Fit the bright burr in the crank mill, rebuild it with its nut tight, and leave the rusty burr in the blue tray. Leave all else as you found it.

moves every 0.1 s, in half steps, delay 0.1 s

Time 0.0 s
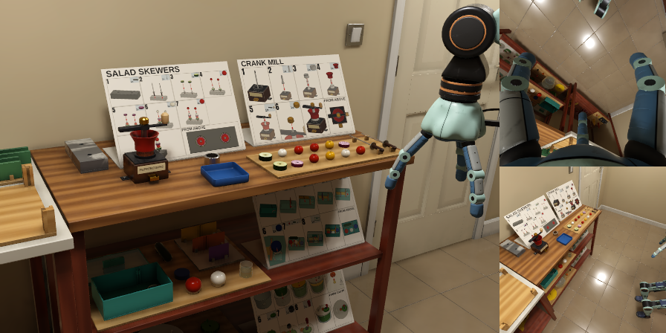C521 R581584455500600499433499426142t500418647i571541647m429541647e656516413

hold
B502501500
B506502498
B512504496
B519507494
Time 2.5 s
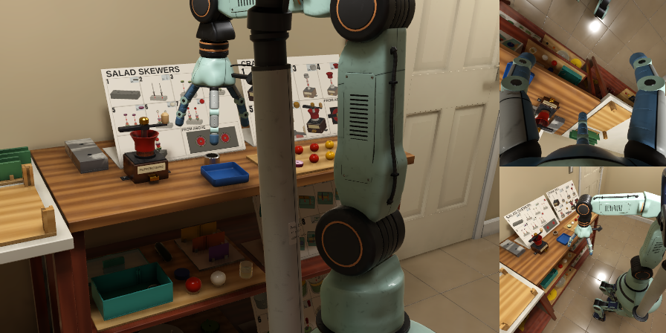C521 R478584532500600499417499444142t500418647i571541647m429541647e541516473

B554520485
B550519486
B545517487
B539515488
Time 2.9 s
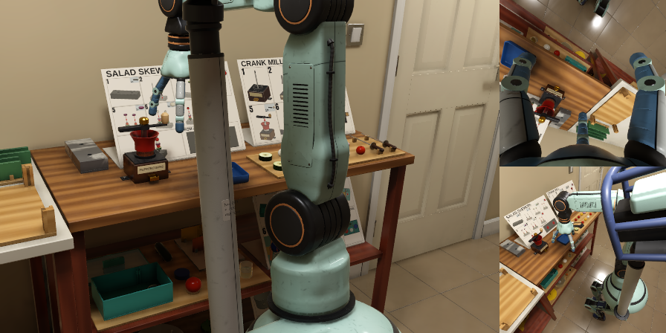C521 R463584547500600499415499447142t500418647i571541647m429541647e526516484

B534513490
B529511492
B523508494
B517506495
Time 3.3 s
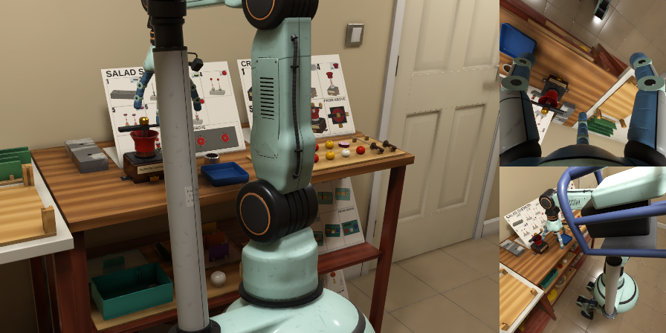C521 R452584559500600499413499450142t500418647i571541647m429541647e511516496

B511504496
hold
hold
hold
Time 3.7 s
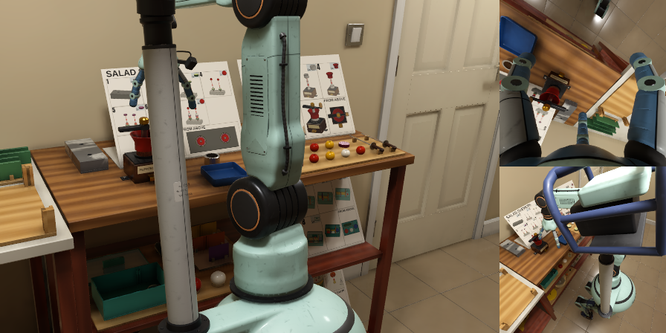C521 R450584562500600499413499451142t500418647i571541647m429541647e509516498

hold
hold
hold
hold
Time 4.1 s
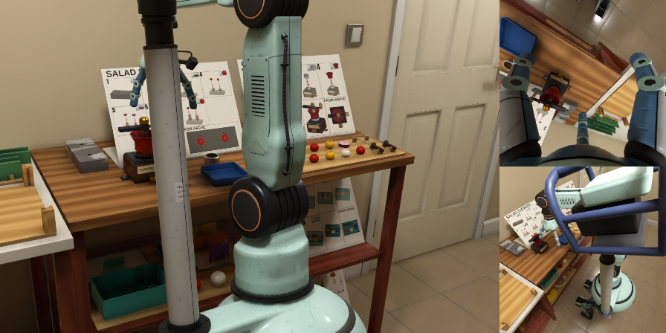C521 R450584561500600499413499451142t500418647i571541647m429541647e509516498

R497502507500520500500t500503500i497498500m503498500
R495504515500542500500t500512500i490494500m510494500
R491506526500564500500i490494500m510494500
R488508533500582500500t500510499i491495499m509495499
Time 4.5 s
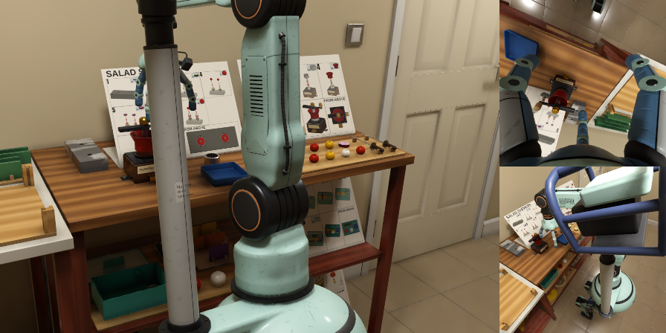C521 R449585565500600499402500478127t500428647i562535647m438535647e507516500

R487508535502594500500t500506500i491495500m509495500
R487508537502598502500t500505500i490495500m510495500
R487508537500600502500t500505500i490494500m510494500
R487510537500600500500t500507500i490494500m510494500
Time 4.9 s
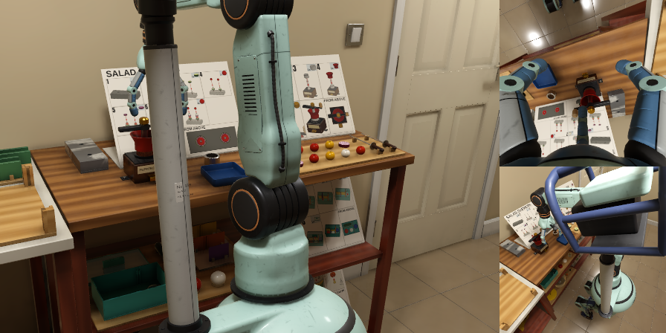C521 R447586572499600500409499541107t500435647i552530647m448530647e503517504

R485510540500602500500t500508500i490494500m510494500
R485508540502600502500t500508500i490494500m510494500
R487508537502600502500t500508500i490494500m510494500
R487508535502600500500t500509500i490494500m510494500
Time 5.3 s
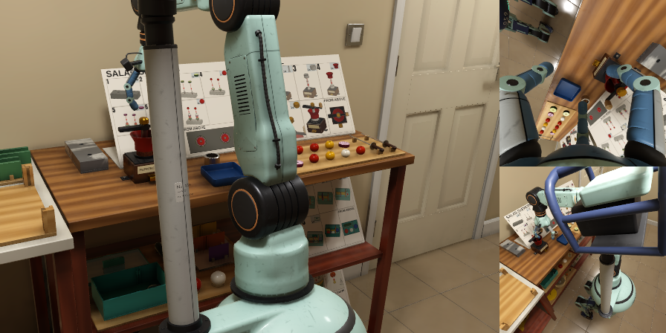C521 R443588581500600500472500596079t500446647i539522647m461522647e496520513

R487510537500602500500t500509500i489494500m511494500
R487510539500600502500t500511500i489494500m511494500
R487508539502600502500t500512500i495497500m505497500
R485508538502600500500t500512500i495497500m505497500
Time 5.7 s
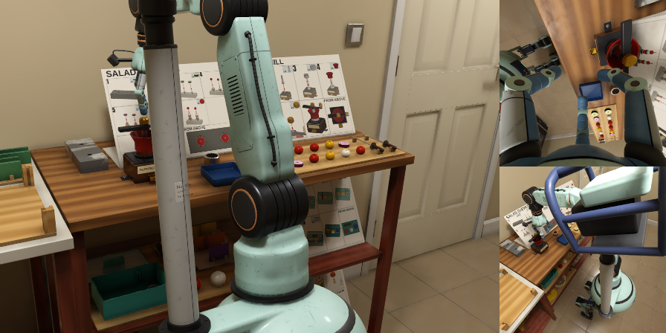C521 R440590590500600500547500588053t500459647i527516647m473516647e491523520

R485508536502600500500t500512500
R485510538502602502500t500504499i492496498m508496498
R487510537502600502500t500515494i479488490m521488490
R487508539500602502500t500506499i494496498m506496498
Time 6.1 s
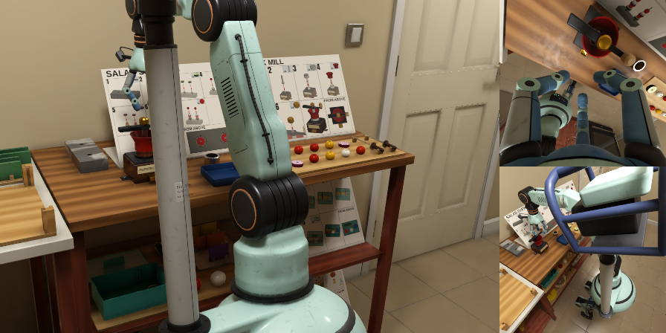C521 R437592598500600500595500531030t500472645i518510644m482510644e487527527

R487508539500602502500t500512497i489494495m511494495
R487508537502598500500t500495503i512507505m488507505
R488508533502590500500
R489508529500578502500
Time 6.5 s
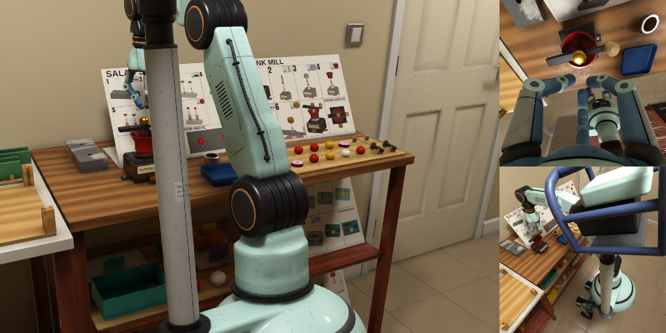C521 R434594606500600500591500460030t500474646i519511645m481511645e482533534

R492506522500558502500
R494502513502536500500
R497502507502518500500
hold
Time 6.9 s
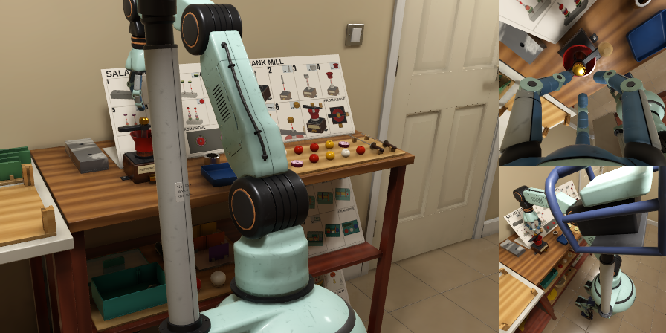C521 R433594609500600500574500433039t500472647i524514646m476514646e481535537

hold
hold
R497516505500502500500
R491534508
R491540508500502500500
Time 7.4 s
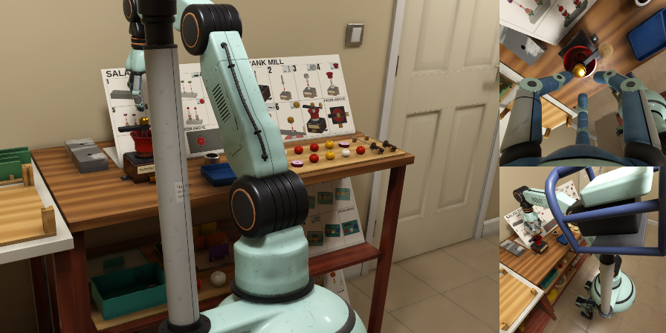C521 R432597610500600500574500432039t500472647i524514646m476514646e480536538

R495538505
R498532502
R500524500t500505500i496498500m504498500
R500514500
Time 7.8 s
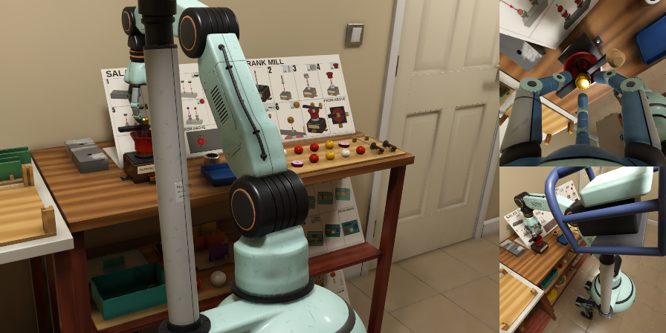C521 R431605611500600500573500432039t500472647i524514647m476514647e479537539

R500504500500502500500t500505500i496497500m504497500
R500500500t500505500i496497500m504497500
Rt500505500i496497500m504497500
Rt500505500i496498500m504498500
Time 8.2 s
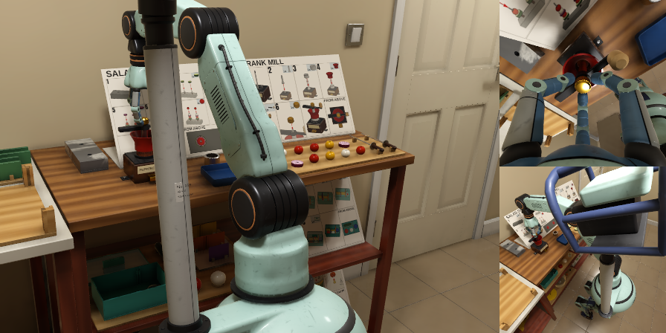C521 R431606611500600500573500431028t500478647i519511647m481511647e479537539

Rt500505500i495498500m505498500
Rt500502499i496498498m504498498
Rt500507497i490494495m510494495
R500500500500496500500t500512494i485491491m516491491
R502500500500484500500t500513494i484491491m517491491
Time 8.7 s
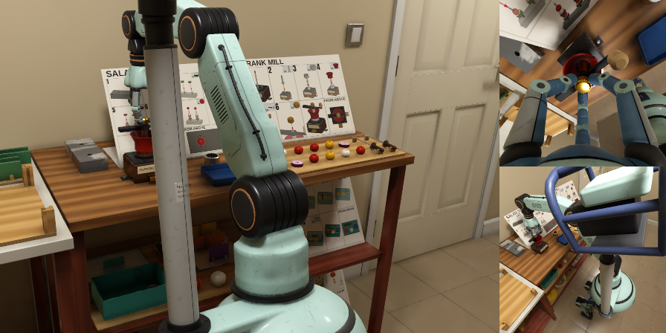C521 R431606611500600500573500432021t500482647i516509647m483509647e479537539

R502500500500470500500t500512494m516491491
R502498500500454500500
R502498498500444500500i487490492m517492491
R502500498500442498500i488488492m518494491
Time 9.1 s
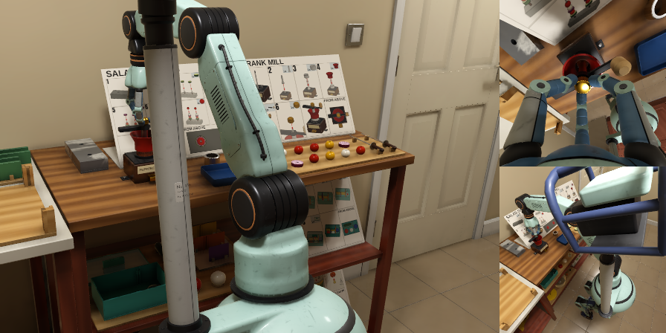C521 R431606611500600500586500449020t500482646i514511646m482507646e479537539

R502498498500440498500i489486492m519497491
R502498498498440500500i490485492m520500492
R502498498498436500500
R502498500500422500500i490483492m519503493
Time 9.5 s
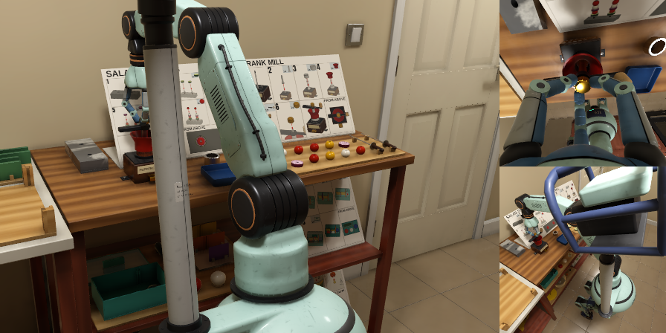C521 R431606611500600500600500497020t500482646i513513646m483503645e479537539

R502498502500406500500i491482492
R502498502500398498500i491481492m519504493
R500498502500398498500
R499500504500398500500i485486491m515498493
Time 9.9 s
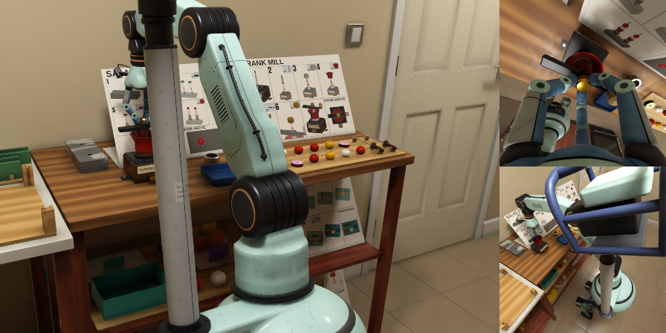C521 R432606610500600500578500562020t500482646i519508647m486509646e479537539

R499500504500400500500
R498500502500400500500i482490490m512495493
R496500503498398500500
R496500501498398498500
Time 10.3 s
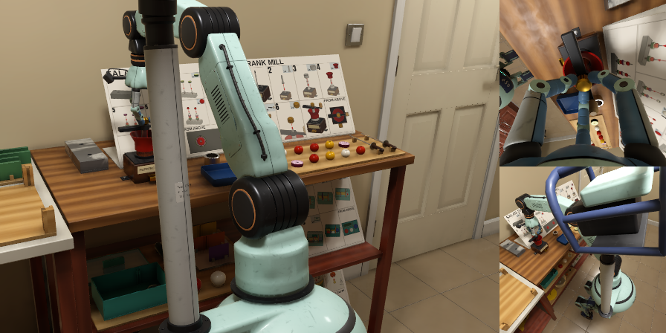C521 R432606611500600500523500597020t500482646i519507647m487510646e480537539

R498500500500398498500
R498500500500398500500
R498500500498398500500
R498498498498398500500i483490491m513495494
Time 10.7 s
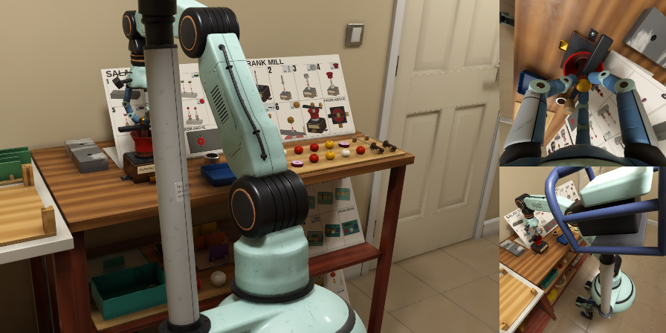C521 R432606611500600500441500580020t500482646i518508647m486509645e479537539

R498498498500398500500
R500500498500398500500
R500500498500398498500
R500500498500400498500
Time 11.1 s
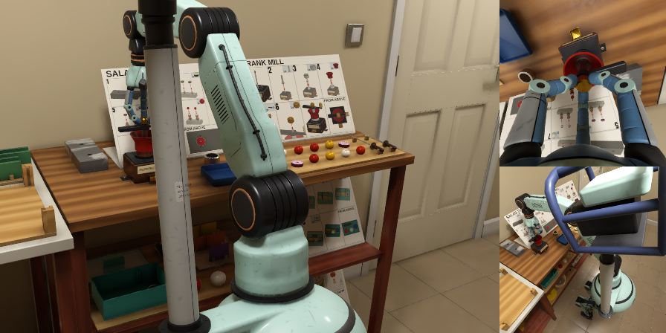C521 R431606611500600500401500516020t500483646i518509647m486509646e479537539

R499500496500398498500m513494493
R499498496500400500500
R502500498500400500500i483488490
R502500498500398498500
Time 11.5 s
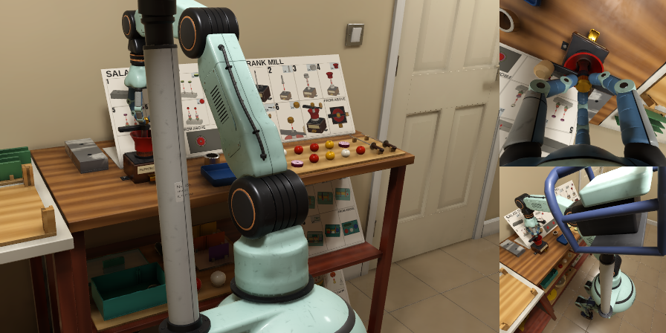C521 R431606611500600500418500443020t500483646i517509646m485508646e479537539

R502500498500398498500
R502500498500400498500
R504498497500400500500
R504498499500400500500
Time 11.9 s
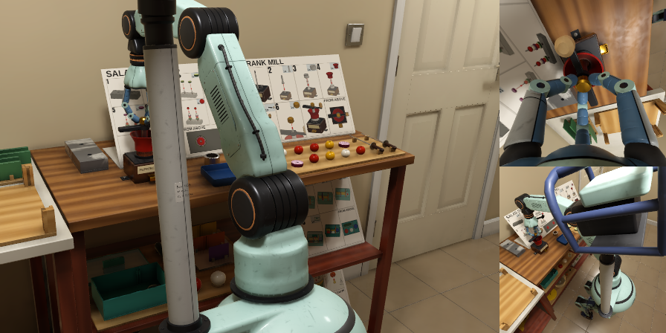C521 R431606611500600500472500404020t500482646i517509646m485508646e479537539

R504500499500406498500t500509495i488491493m511497495
R502500500500442498500t500503499i496497498m504499499
R502498500500486500500t500499500i501501500m499501500
R504500501500544500500t500497500i503501500m497502500
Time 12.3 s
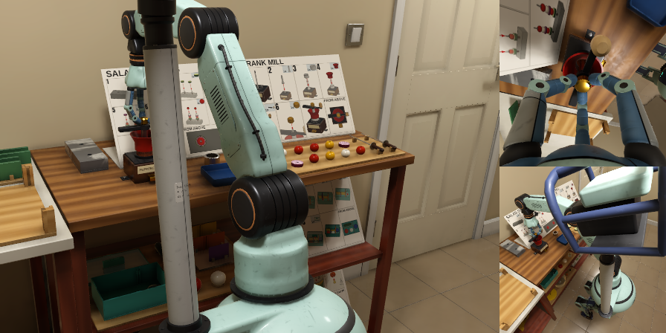C521 R431606611500600500534500406021t500482646i517509646m484508646e479537539

R502500502500588500500t500497500i503502500m497502500
R500500500500606500500
R500500500500610500500
R500500500502608500500t500499500m499501500
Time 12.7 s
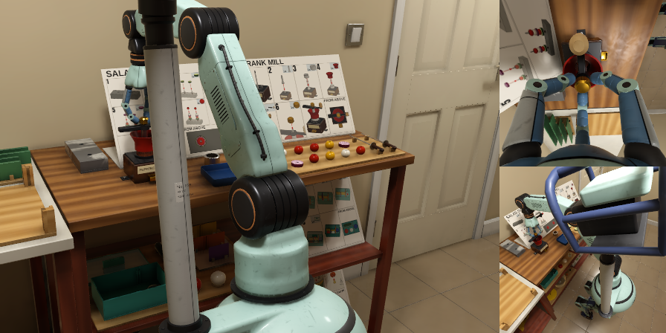C521 R431606611500600500481500402028t500478647i520511647m481510646e479537539

R500500500502610500500t500499500
R500500500500608502500t500499500m499501500
R500500500500610502500t500499500m499501500
R500500500500610500500
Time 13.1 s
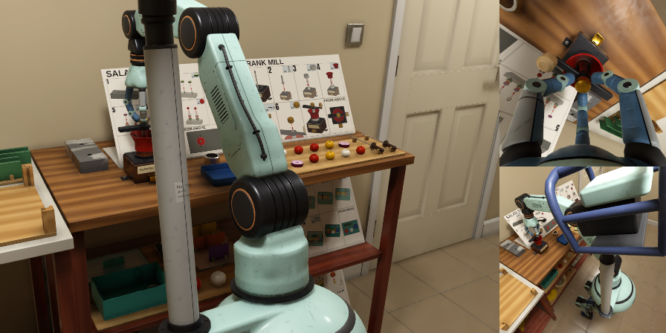C521 R431606611500600500410500457030t500477647i521511647m480511646e479537539

R500500500500608500500
R500500500500610500500
R500500500500610502500
R500500500500610502500
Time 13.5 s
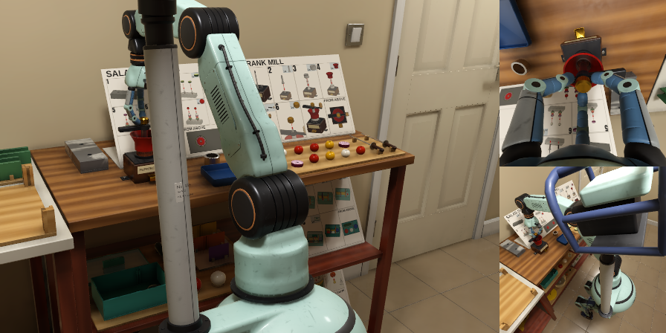C521 R431606611500600500408500539031t500476647i521511647m479512646e479537539

R500500500500606500500
R500500500500610500500
R500500500502610500500
R500500500502610500500
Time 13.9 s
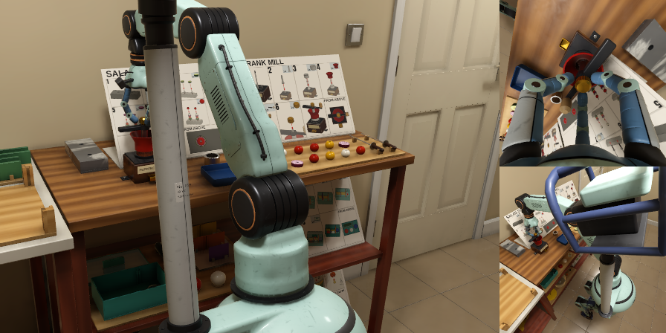C521 R431606611500600500466500594031t500476647i521511647m479512646e479537539

R500500500500608502500
R500500500500608502500
R500500500500610500500
R500500500500610500500
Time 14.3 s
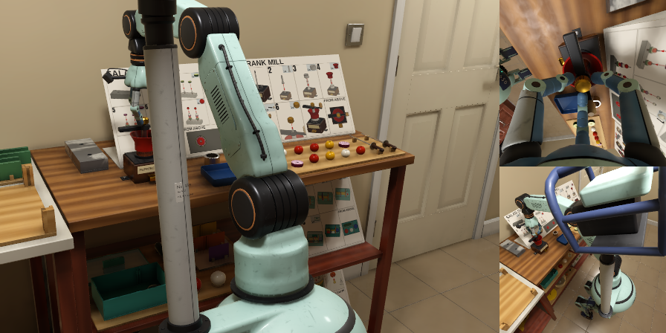C521 R431605611500600500546500589031t500476647i521511647m479512646e479537539

R500500500502610500500
R500500500502610500500
R500500500500610502500
R500500500500608502500
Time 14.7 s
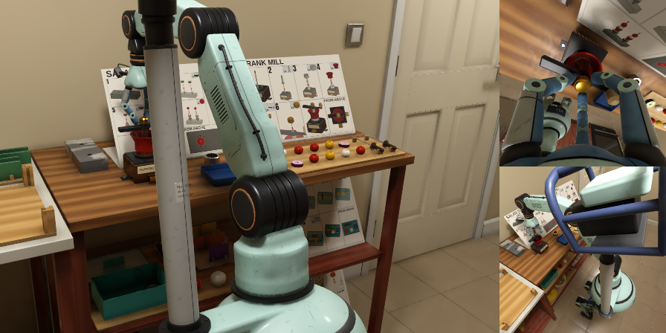C521 R431606611500600500597500525031t500476647i521511647m479512646e479537539

R500500500502608500500
R500500500502608500500
R500500500500604500500t500505500i495498500m504498500
R500500500500562500500
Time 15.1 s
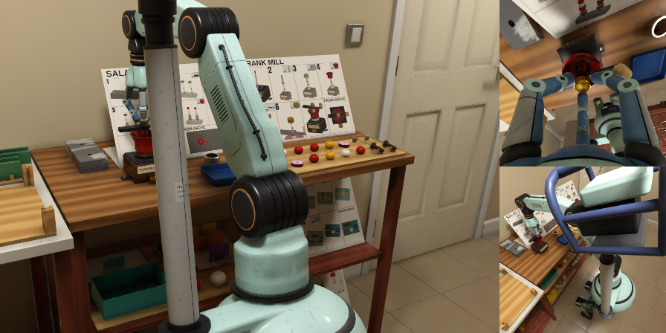C521 R431606611500600500589500454031t500476647i521511647m479512646e479537539

R500500500500522500500t500505500i495498500
Rt500500499i495497500m504498500
Rt500502499i498499499m501499500
Rt500507497i493496496m506496497
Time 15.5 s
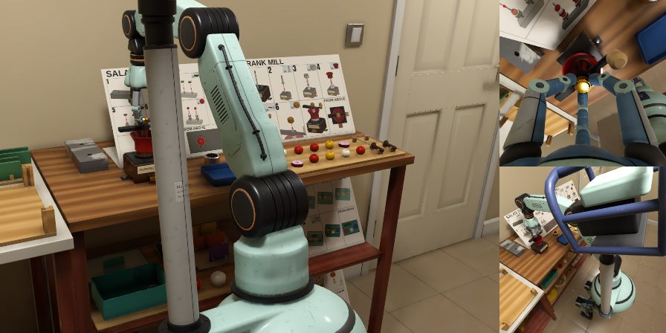C521 R431606611500600500572500431022t500480646i516509647m483510647e479537539

Rt500512495i487493492m512493493
Rt500514494i484491491m516491491
hold
hold
Rm514491492
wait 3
R500498498500454500500
R500496498500406500500
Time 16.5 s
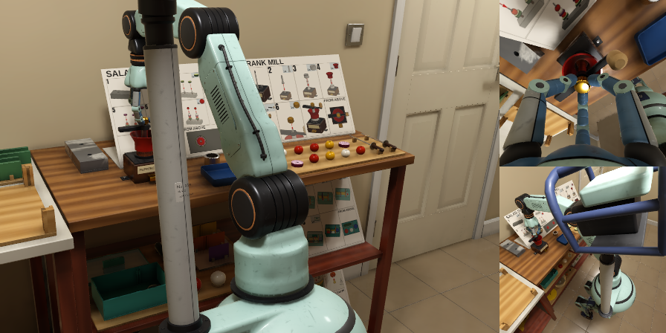C521 R431606611500600500582500442020t500482646i515509646m484509646e479537539

R500498498500392500500
R502498498500392500500
R502498498500392498500
R502498498500390498500
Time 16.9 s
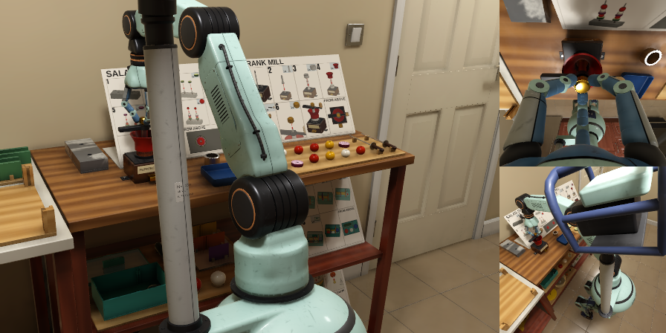C521 R431606611500600500598500521020t500481646i515509646m484509646e479537539

R502498498498392498500
R502498498498390500500
R502498498498392500500
R502498498500390498500i486490492
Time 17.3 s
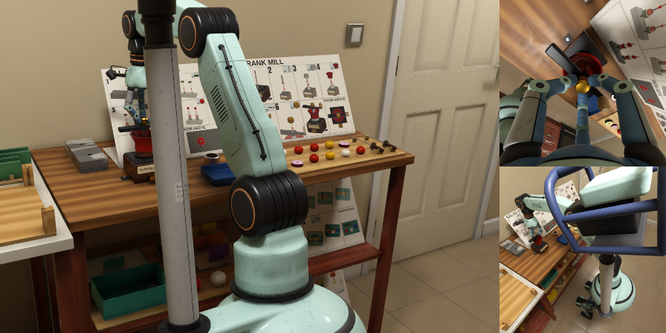C521 R431606611500600500560500580020t500482646i515509646m484509646e479537539

R502498498500388498500
R504498497500390500500
R504498499498390500500
R502498500500390498500
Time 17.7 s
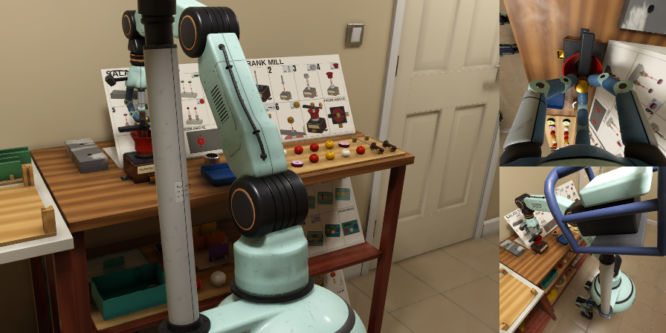C521 R431606611499600500480500598020t500482646i515509646m484510646e480537539

R502498500500392498500
R502498500500392498500
R502498500500390498500
R502498500500390500500
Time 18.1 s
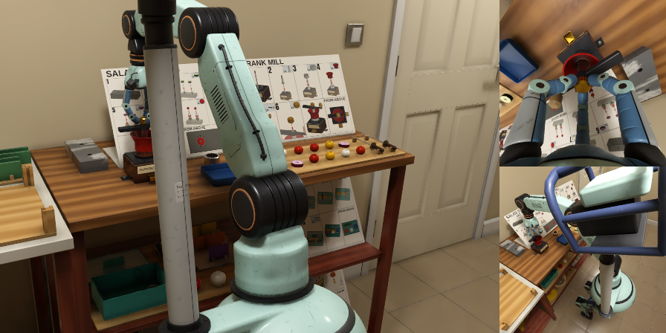C521 R431606611500600500414500552020t500482646i515509646m484510646e479537539

R502498500500390500500
R502498500500392498500
R502498500500390498500
R502498500500390498500i485489491m514489492
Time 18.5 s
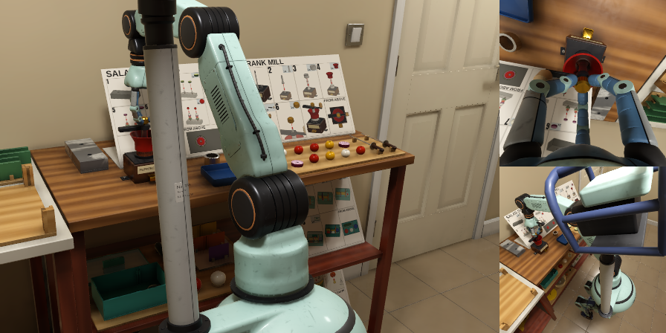C521 R431606611500600500404500471020t500482646i515509646m484510646e480537539

R502498500500390500500
R500498500500390500500
R500498500500390498500
R500498500500392498500
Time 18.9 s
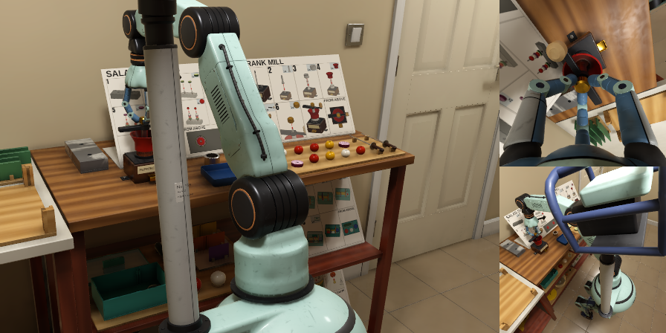C521 R431605611500600500466500406020t500482646i514509646m483509646e479537539

R500498500500390500500i487490491m516491491
R500498500500398500500t500509496i490492494m512493494
R500498500500438500500t500503499i496497498m504498498
R500498500500486500500t500499500i501501500m499500500
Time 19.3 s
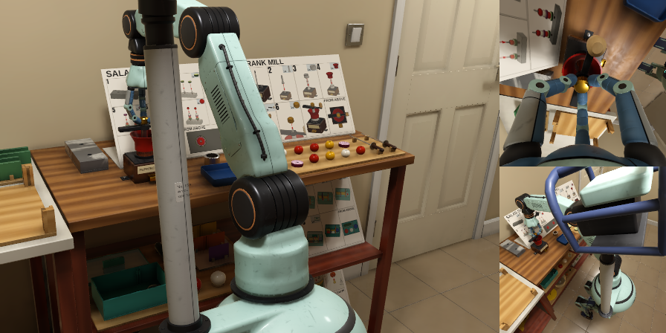C521 R431605611500600500533500406021t500481647i515509646m483509646e480537539

R500498500500542500500t500497500i502502500m497501500
R500498500500588500500t500496500i503502500m497502500
R500500500500608500500
R500500500500608500500i503501500m499501500
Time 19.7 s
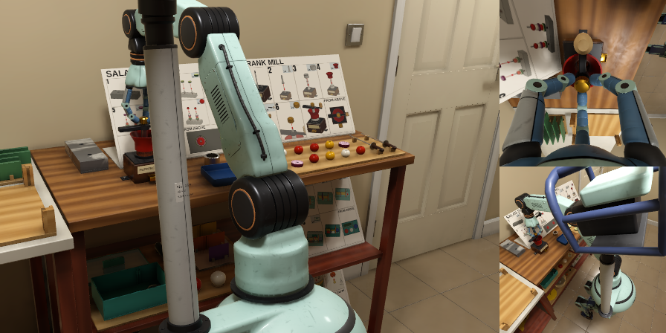C521 R431605611500600500481500402028t500477647i517511646m480511646e479537539

R500500500500610502500i503501500
R500500500500610502500m500501500
R500500500500610500500
R500502500500610500500
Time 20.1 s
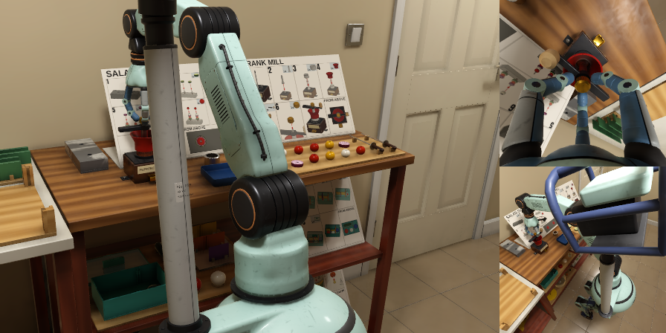C521 R431605611500600500420500440031t500476647i520512646m480511646e480537539

R500500500500608500500
R500500500500610500500
R500500500500610500500
R500500500502608500500
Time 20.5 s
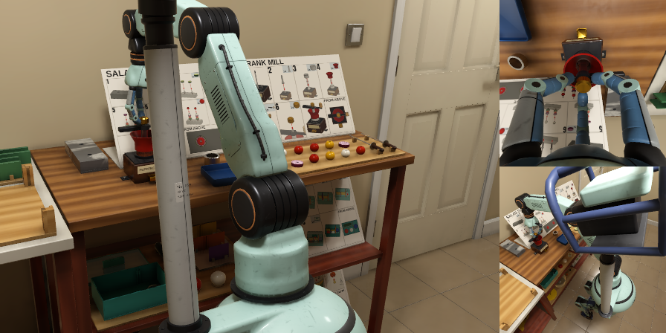C521 R431605611500600500404500529031t500476647i520512646m480512646e479537539

R500500500502608500500
R500500500500608502500
R500500500500608502500
R500500500500610502500
